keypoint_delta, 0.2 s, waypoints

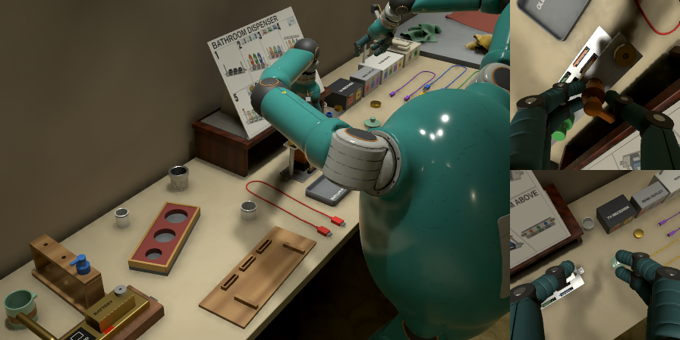R 355 666 1720, -24 82 52, 91 0 42, 50, tips 0 -34 146, 12 33 147, -12 33 147. L 147 820 1516, 2 100 2, -100 2 0, 22, tips 0 20 145, 12 -19 146, -12 -20 147. Base. Camera 969, 0 54 84, 100 0 0

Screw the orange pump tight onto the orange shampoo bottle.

R500500500496500498504500502t500500500i500500500m500500500 L500505500515500500485500500t500493498i500504499m500506498 B500500500
